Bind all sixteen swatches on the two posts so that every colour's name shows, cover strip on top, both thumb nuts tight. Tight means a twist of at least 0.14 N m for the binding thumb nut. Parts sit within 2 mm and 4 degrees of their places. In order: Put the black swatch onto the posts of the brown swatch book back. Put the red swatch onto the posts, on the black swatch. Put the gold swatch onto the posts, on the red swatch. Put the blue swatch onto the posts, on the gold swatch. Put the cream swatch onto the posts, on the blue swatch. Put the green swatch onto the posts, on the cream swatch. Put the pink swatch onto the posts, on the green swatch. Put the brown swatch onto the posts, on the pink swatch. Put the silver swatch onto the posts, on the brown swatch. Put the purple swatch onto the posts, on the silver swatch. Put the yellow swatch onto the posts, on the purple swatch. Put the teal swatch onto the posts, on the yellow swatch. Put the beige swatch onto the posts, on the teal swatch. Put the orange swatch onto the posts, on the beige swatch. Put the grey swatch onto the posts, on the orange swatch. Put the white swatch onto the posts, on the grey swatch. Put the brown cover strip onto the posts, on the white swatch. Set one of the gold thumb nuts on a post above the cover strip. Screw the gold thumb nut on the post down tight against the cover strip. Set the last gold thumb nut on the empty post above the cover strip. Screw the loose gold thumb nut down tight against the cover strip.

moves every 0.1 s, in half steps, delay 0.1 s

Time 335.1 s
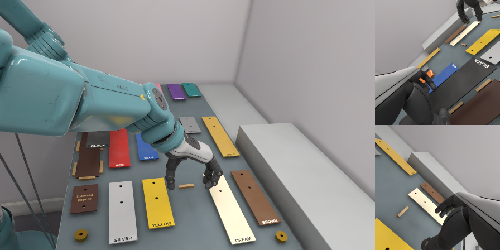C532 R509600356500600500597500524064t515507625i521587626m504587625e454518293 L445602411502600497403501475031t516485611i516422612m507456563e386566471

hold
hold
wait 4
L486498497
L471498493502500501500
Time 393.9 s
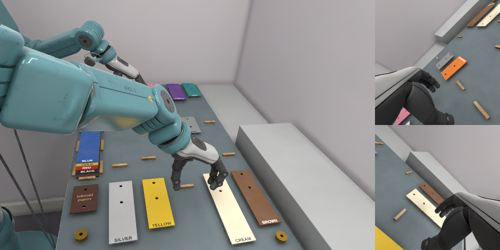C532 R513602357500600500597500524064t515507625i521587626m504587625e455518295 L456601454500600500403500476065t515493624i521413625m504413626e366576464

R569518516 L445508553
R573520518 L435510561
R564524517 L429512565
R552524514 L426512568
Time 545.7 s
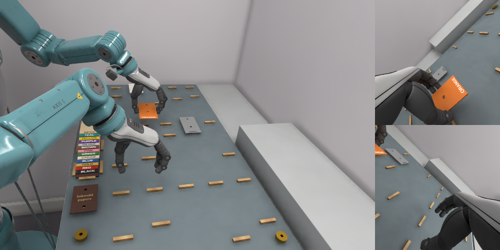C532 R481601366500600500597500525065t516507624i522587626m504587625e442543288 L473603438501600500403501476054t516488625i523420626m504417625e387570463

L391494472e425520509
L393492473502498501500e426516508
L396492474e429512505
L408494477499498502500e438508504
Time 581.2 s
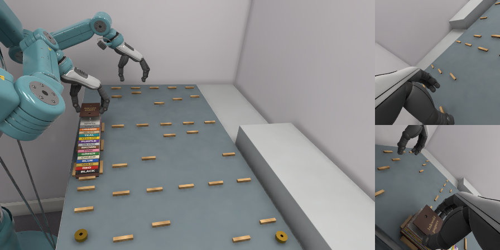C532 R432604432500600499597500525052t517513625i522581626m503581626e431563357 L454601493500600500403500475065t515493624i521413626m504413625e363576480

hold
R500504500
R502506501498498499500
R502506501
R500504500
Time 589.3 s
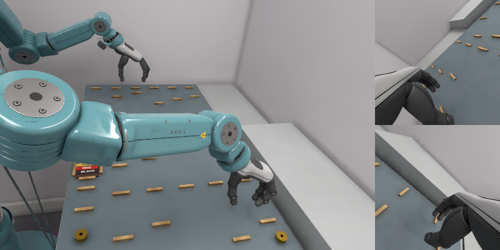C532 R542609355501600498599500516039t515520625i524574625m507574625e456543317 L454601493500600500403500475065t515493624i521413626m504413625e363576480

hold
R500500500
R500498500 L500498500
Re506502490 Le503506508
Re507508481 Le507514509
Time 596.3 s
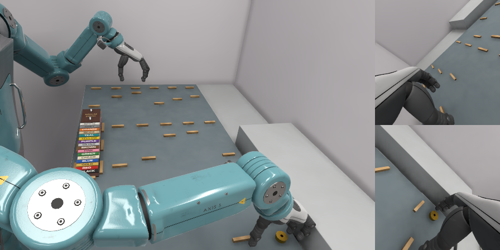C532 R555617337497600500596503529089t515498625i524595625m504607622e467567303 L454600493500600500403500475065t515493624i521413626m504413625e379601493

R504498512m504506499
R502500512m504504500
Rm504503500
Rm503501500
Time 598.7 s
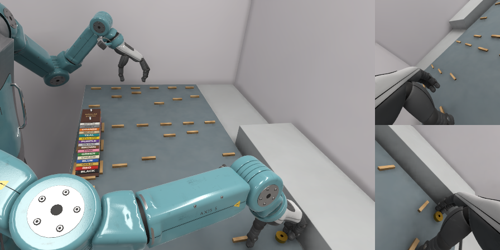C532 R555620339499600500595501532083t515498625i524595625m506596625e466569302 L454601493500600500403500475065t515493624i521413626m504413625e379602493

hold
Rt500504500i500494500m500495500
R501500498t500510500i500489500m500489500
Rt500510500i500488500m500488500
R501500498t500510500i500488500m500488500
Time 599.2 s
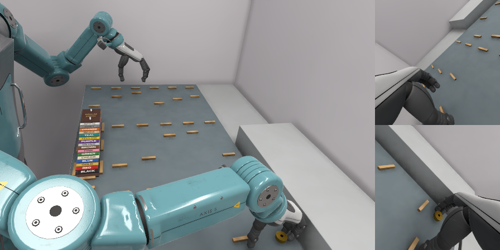C532 R555620339499600500595501532073t515502625i524589625m506591625e466569302 L454601493500600500403500475065t515493624i521413626m504413625e379602493

Rt500510500i500488500m500488500
Rt500509500i500493500m500489500
Rt500509500i500495500m500495500
Rt500501499m500498499
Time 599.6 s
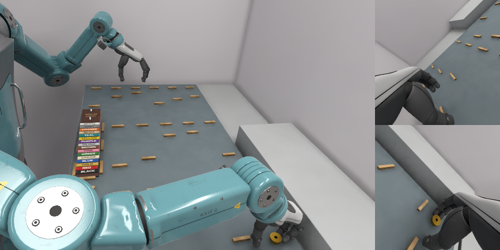C532 R555620339499600500595501532046t515515625i524575626m506576626e466569302 L454601493500600500403500475065t515493624i521413626m504413625e379602493

Rt501514497i499489498m500491497
Rt502528492i498484496m500484495
Rt503530491i498484496m499484495
Rt499494502i501504501m500504502
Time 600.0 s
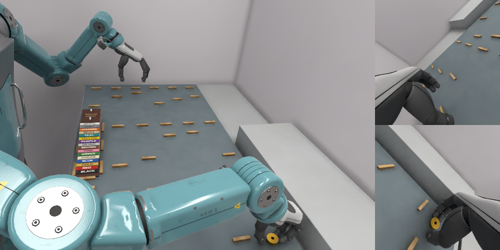C532 R555620339499600500595501532019t516530622i523564624m506566623e466569302 L454601493500600500403500475065t515493624i521413626m504413625e379602493

Rt499486503i501510502m500509503
Rt498485503i501512502m501510503
Rt499499501i500500501m500499501
R503502499t500506500m500495500
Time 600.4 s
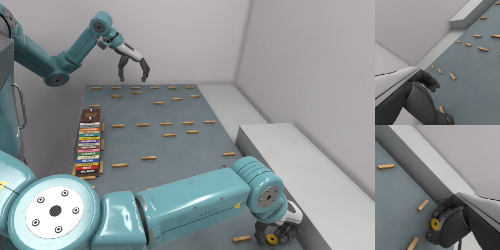C532 R555620339499600500595501532036t515522624i524572625m506573625e466569302 L454601493500600500403500475065t515493624i521413626m504413625e379602493

R504502500t500508500i500494500m500494500
Rt500506500i500494500m500494500
R503502499t500504500i500494500m500495500
Rt500504499i499496499m500497499
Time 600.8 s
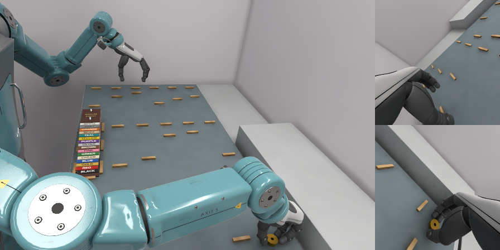C532 R556620339500600500595501532024t515528624i524568626m506566626e467569303 L454601493500600500403500475065t515493624i521413626m504413625e379602493

Rt501507498i499495498m500497498
Rt501510497i499495498m500495498
hold
hold
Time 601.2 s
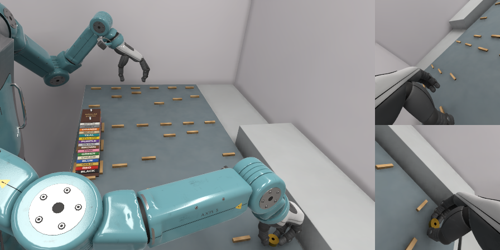C532 R556620338499600500595501532018t515531624i523563625m506564625e467569303 L454601493500600500403500475065t515493624i521413626m504413625e379602493

R500486500t500505499i500499500m500497499
R497468503
R485452511501494498500
R470452521500486500500i500498500m500496499
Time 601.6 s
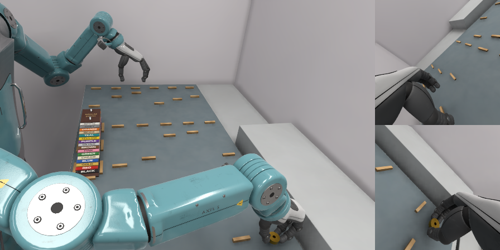C532 R556617339499600500595501532018t515531624i524564625m506564625e467568302 L454601493500600500403500475065t515493624i521413626m504413625e379602493

R453466533500478500500
R440484543500472500500t500507498i500497499m500495498e486500464
R441498541499472502500t500508498e486502471
R450500534501476503500t500509498i499497499m499494498e490502481
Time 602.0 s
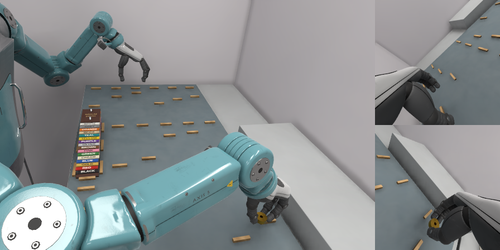C532 R546610345501600499589500545018t515531624i524563625m507564625e464567295 L454601493500600499403500475065t515493624i521413626m504413625e379602493

R462500526502482501500
R474500518500488500500t500507498i500498500
Rt499506499m500496499
R497500503m500496498
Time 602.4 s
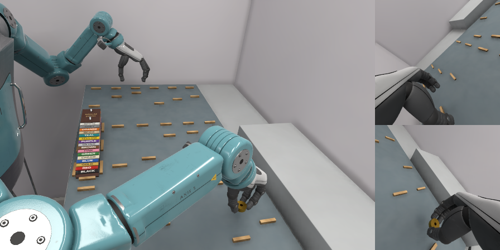C532 R538609351501600500582500557017t515531624i524563625m506564625e462568292 L454601493500600500403500475065t515493624i521413626m504413625e378601493

Rt499505498i500499499
Rt500504499m500497499
Rt500503499i500501500m500498499
R502502501t500505499i500499501m500496499 L500502500
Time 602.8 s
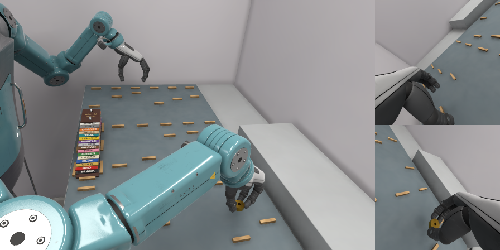C532 R537609352500600499582500558018t515531624i524563625m506564625e462568292 L454601493500600500403500475065t515493624i521413626m504413625e378601493

Rt500506498i499499500e499496504 Le495496496
R500502500t500507498i499496499e496490505 Le490490494
Rm500495499e493486506 Le487486490
Rm500494498e493484508 L500504500e485486490
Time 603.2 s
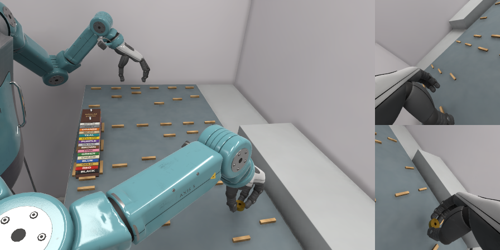C532 R538610352500600499582500558017t515531624i524563625m506564626e462567292 L454601493500600500403500475065t515493624i521413626m504413625e377600493

R500502500e492482510 Le481482488
Re491480512 Le480478486
Re490476513 Le481476484
R500502500500498500500e492474516 Le479472483
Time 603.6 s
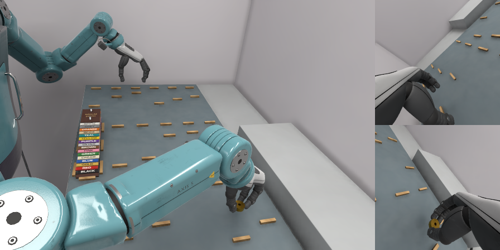C532 R538610352500600499582500558017t515531624i524563625m506564626e460563294 L454601493500600499403500475065t515493624i521413626m504413625e374596490

Re491472518 Le478470485
Re491472518 Le479470483
Re490474520 Le481470484
Re490474520 Le482468485
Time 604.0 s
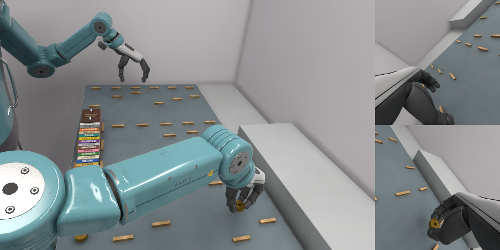C532 R537610351500600499581500558017t515531624i524562625m506564626e458557298 L454601493500600499403500475065t515493624i521413626m504413625e369590487

Re491472522 Le482468485
Re490472524 Le484468485
Re492472525 Le484468485
Re492472527 L500498500e486468486
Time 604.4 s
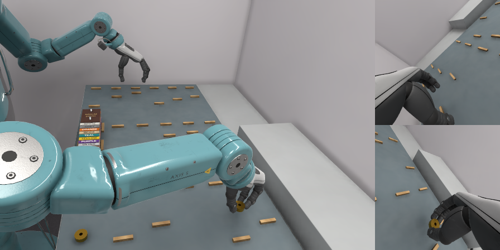C532 R537610352500600500581500558017t515531624i524562625m506564626e457551303 L454601493500600499403500475065t515493624i521413626m504413625e366583483

Re493472529 Le488468487
R500498500e493474528 Le490472487
Re496480522 Le493478491
R500498500e497484518 Le494484493
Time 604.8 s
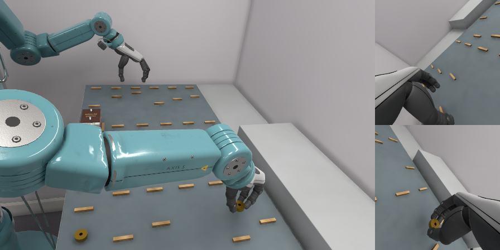C532 R537610352500600500581500558017t515531624i524562625m506564626e455545309 L454601493500600500403500475065t515493624i521413626m504413625e363577481

Re499488514 L500498500
hold
hold
hold
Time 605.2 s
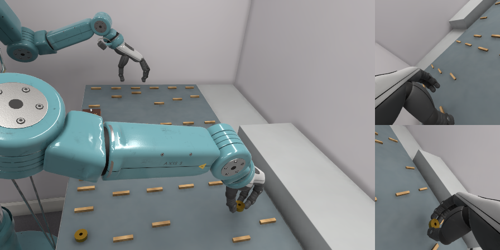C532 R537610351500600499581500558017t515531624i524562625m506564626e454542312 L454601493500600500403500475065t515493624i521413626m504413625e362574480

hold
R487496510500494500500
R473494519500488500500
R459492529500482500500
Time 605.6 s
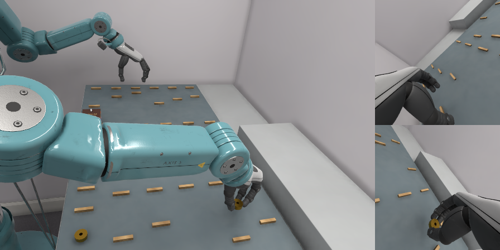C532 R536609353500600499579500561017t515531624i524562625m506564626e454543311 L454601493500600500403500475065t515493624i521413626m504413625e362574480

R447492537500476500500
R432490546500468500500
R423488554502464501500
R420486557501462503500t500508498
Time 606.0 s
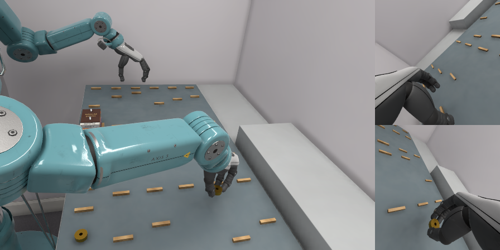C532 R523607362501600499566500575017t515531624i524562625m506564626e451545303 L454601493500600499403500475065t515493624i521413626m504413625e362574480

R419486558499460502500t500509498i500496499m500494497
R417488558499460502500
R416486560502462501500e499498497
R416486560502462501500t500508498i499498499
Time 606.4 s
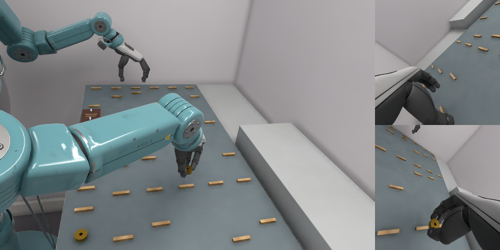C532 R506605374501600499542500591017t515531624i524562625m506563625e450546300 L454601493500600500403500475065t515493624i521413626m504413625e362574480

R419486558499460502500
R418488560499460502500t500507499m499495499
R419486558502462501500
R417486558502462501500t500506499i500499500m500496499
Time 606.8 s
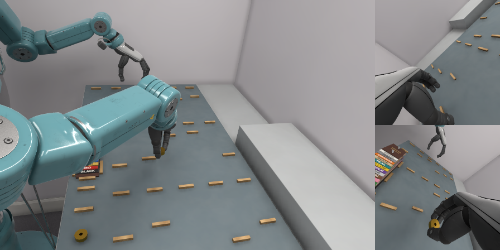C532 R488602387501600500514500599017t515530624i524562625m506563625e450546302 L454601493500600500403500475065t515493624i521413626m504413625e362574480

R417486558499462502500t500505498
R419486558499462502500t500504499i500500501m500497499
R419486558500462500500 L500500500
R419488558500460500500t500504499i500499500
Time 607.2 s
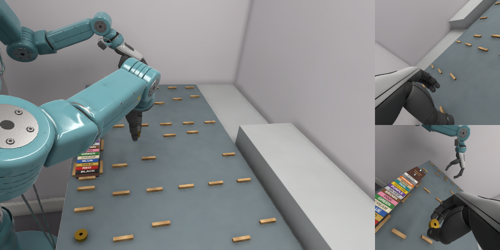C532 R470599399500600500486500599018t515530624i524563626m506564626e451548308 L454601493500600500403500475065t515493624i521413626m504413625e362574480

R418488560499460502500t500503499i500499499m500498499
R418486560501462503500i500500499e506496560
R417486558502462501500t500502500
R420486555500462500500t500504499i500499500m500497499
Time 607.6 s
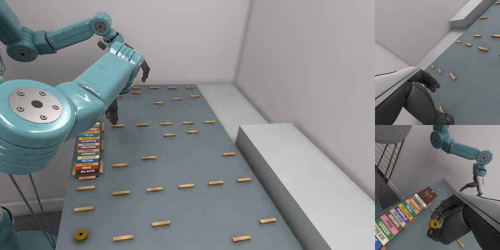C532 R453596412500600500458500591018t515530624i524563625m506564626e452548320 L454601493500600500403500475065t515493624i521413626m504413625e362574479

R423490554500464500500t500506499i499497500m500496499
R434492547500470500500
R448498540500476500500
R466508525500484500500t500504499i500499500m500497499
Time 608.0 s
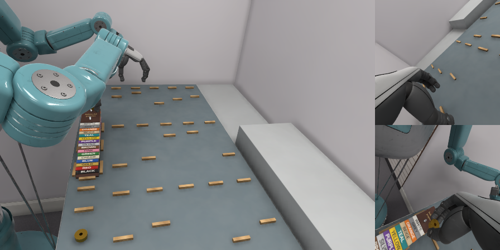C532 R437594423500600500437500577018t515530625i523562625m506564626e451548334 L454601493500600500403500475065t515493624i521413626m504413625e362574479

R482518512501492503500
R492516503m500498499
R497506501500500500500t500503499i500499499
hold
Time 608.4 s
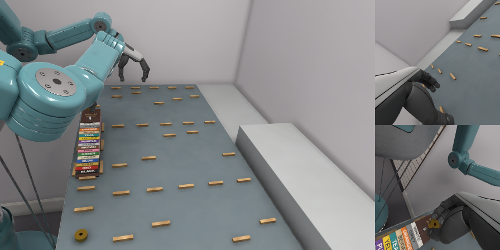C532 R434597425499600500432499574018t515530625i524562626m506564626e449549339 L454601493500600500403500475065t515493624i521413626m504413625e362574479

Rt500502499m500498499
Rt501504499m500497499
R500504500t501505499
R500510500t501507499i500498500m500496499
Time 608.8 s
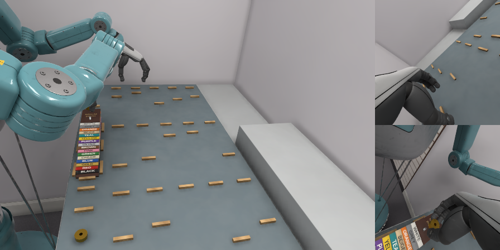C532 R433597426500600500432500574018t515530624i524562625m506564625e449549339 L454601493500600500403500475065t515493624i521413626m504413625e362574479

R497512501t500508498i499497499
R497510501t500507498
R497510501t500505499i500498500m500497499
R499512502t500504500
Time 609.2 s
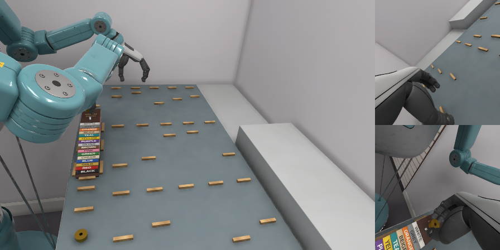C532 R433600426500600500432500574017t515531624i523562625m506564626e448550339 L454601493500600500403500475065t515493624i521413626m504413625e362574479

R499512502t500504499
R497510501
R498510499t500504499i499499499
R500510500t500503499m500498499
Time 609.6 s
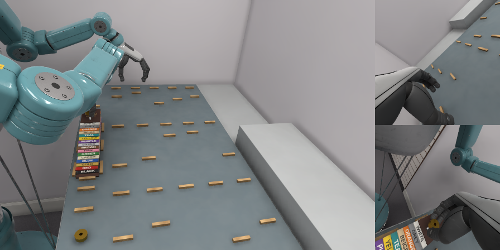C532 R433602426500600500432500574018t515530624i524562626m506564626e448551340 L454601493500600500403500475065t515493624i521413626m504413625e362574479

R500510500
R500506500500498500500t500502499
R500506500t500505499m500497499
R500506500t500506499i500498500
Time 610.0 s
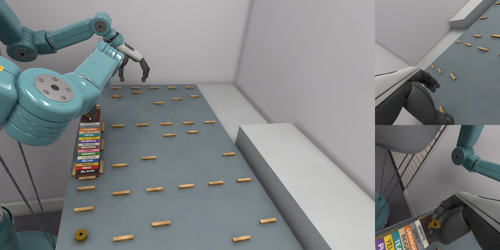C532 R433604426500600500432500573018t515530624i523562625m506564626e447552340 L454601493500600500403500475065t515493624i521413626m504413625e362574479

R500506500t500508499m500496499
R500500500t500509498i500496499m500495498
Rt500508498
hold
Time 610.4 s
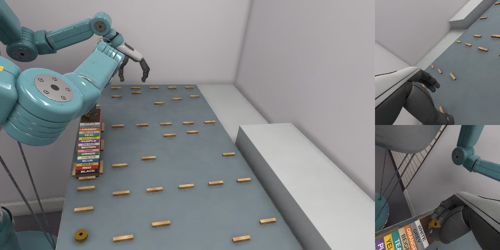C532 R433604426500600500432500573017t515531624i524562625m506563625e447552340 L454601493500600500403500475065t515493624i521413626m504413625e362574479

Ri499497499
hold
hold
R499488497t500505499i500499500m500497499
R500474496t500504499m500498499
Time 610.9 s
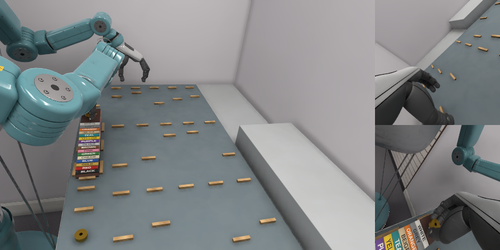C532 R433604426500600500432500573017t515531624i524561625m506563625e447552340 L454601493500600500403500475065t515493624i521413626m504413625e362574479

R501470498
R501476498t500504499
R501486498t500503499i500499499
Rm500498500
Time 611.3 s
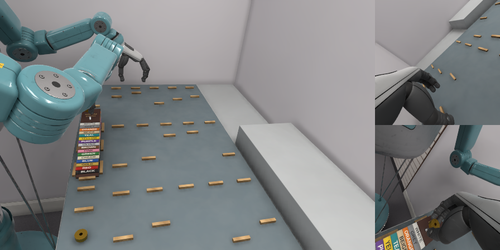C532 R433599425500600500432500573018t515530624i524562625m506564625e448550339 L454601493500600500403500475065t515493624i521413626m504413625e362574479

Rt500502500
Rt500504499m500497499
Rt501506499i499498500m500496499
Rm500497499
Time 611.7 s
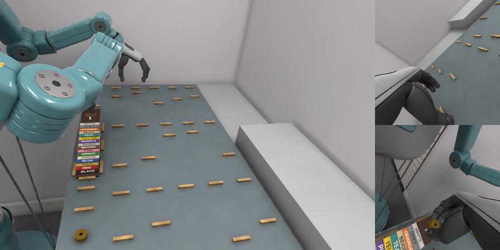C532 R433598425500600500432500573018t515530625i524562625m507564626e449550339 L454601493500600500403500475065t515493624i521413626m504413625e362574479

R499500502t500505499
R501500503t500504499i500499500
hold
Rt500503499m500498499
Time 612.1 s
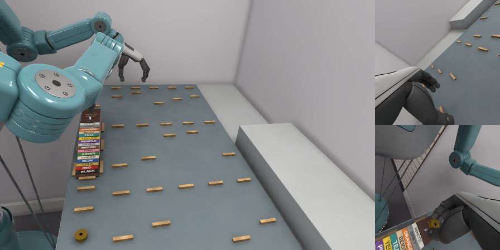C532 R433598425500600500432500573018t515530625i524562625m507564626e449550339 L454601493500600500403500475065t515493624i521413626m504413625e362574479

hold
Rt500502499
R500502500
R500506500501502498500t500504499
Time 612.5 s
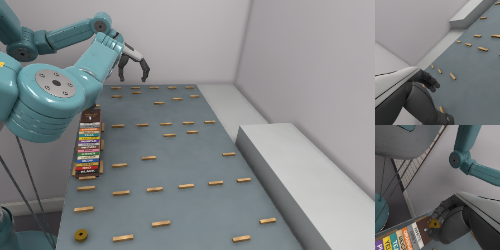C532 R433598426500600500432500573018t515530624i524562625m507564626e449550339 L454601493500600500403500475065t515493624i521413626m504413625e362574479

R500510500t500505499m500497499
R500512500500500500500t500506499i500498499
R500512500
R500512500
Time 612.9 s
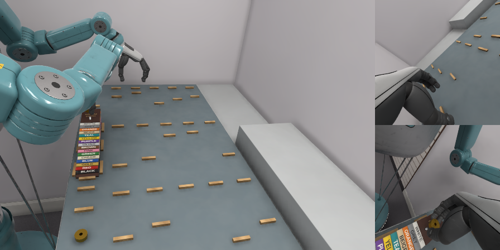C532 R433600426501600500432500574018t515530624i524562625m507564626e448551339 L454601493500600500403500475065t515493624i521413626m504413625e362574479

R500512500t500505499
R500510500
R499508502t500504499i499499500
R499508502
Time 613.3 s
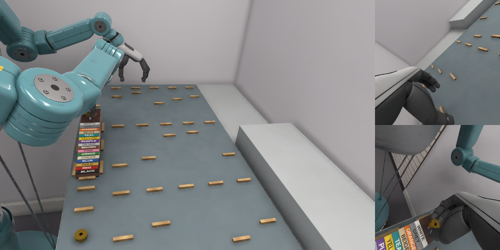C532 R433602426500600500432500574018t515530624i524562625m507564626e447552339 L454601493500600500403500475065t515493624i521413626m504413625e362574479

R500508500
R501506498
R500506500
R500506500
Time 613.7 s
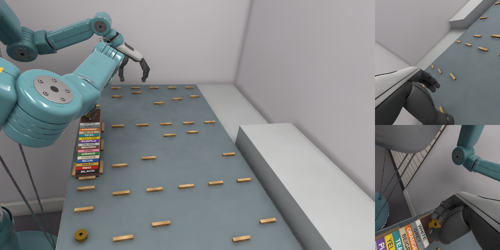C532 R433604426500600500432500574018t515530624i524562625m507564626e447552339 L454601493500600500403500475065t515493624i521413626m504413625e362574479

R500504500
R500502500
R500502500
hold
hold
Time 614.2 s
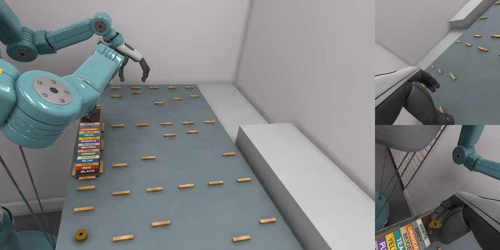C532 R433605426500600500432500574018t515530624i523562625m507563625e447553339 L454601493500600500403500475065t515493624i521413626m504413625e362574479

R499502502500518500500
R499502502500540500500
R500502500500566500500
R497502501500588500500
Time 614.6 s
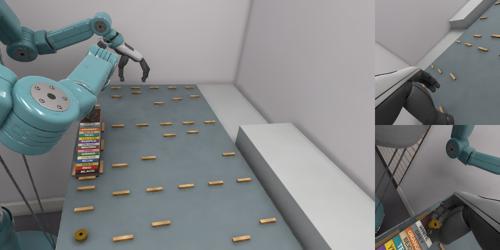C532 R433605426501600500448500586018t515529624i523562625m507563625e447554337 L454601493500600500403500475065t515493624i521413626m504413625e362574479

R497502501500602500500t501506499
R499500502502608501500
R499500502502610501500t502507498i500498499m499497499
R499500504503612499500t502506499
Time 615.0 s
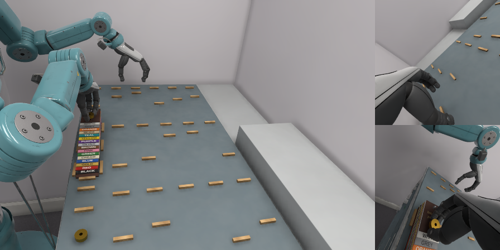C532 R433605426500600500520500598018t514530624i523562625m507564625e441562330 L454601493500600500403500475065t515493624i521413626m504413625e362574479

R499500504501612498500i500499500
R499500502500612500500t502507499i500499500m500496499e437526572
R499500502500612500500t502508498e472490583
R499500502498610499500t502506499m500497499e492466591
